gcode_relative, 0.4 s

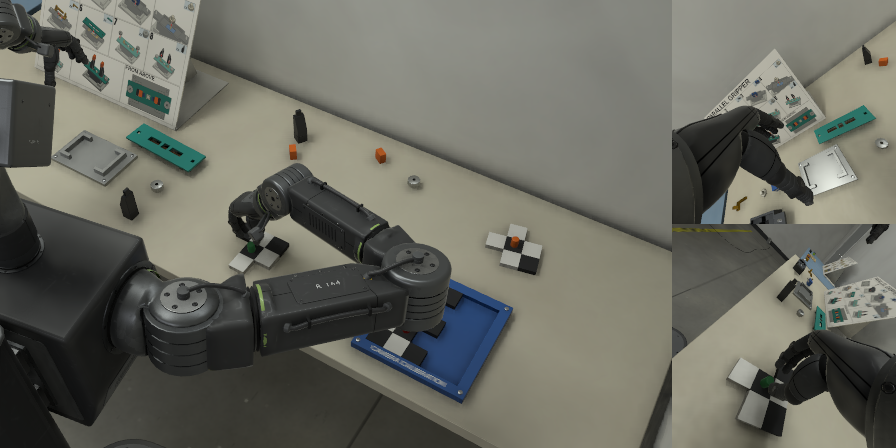R 428 -102 52, 1 0 -100, 30 95 0, 20, tips 13 23 104, 20 55 105, 5 56 105, -8 34 55, -18 33 50. L 497 275 257, 0 0 -100, -100 0 0, 81, tips 13 10 103, 18 -89 104, 3 -90 105, -11 -90 102, -24 -88 86. Base. Camera -346 -572 1110, 61 24 -75, 37 -93 0

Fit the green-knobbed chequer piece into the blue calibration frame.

T1 G91 G1 X-0.6 Y-1.6 Z-12.9 A0.0 B0.0 C0.0 S20.2
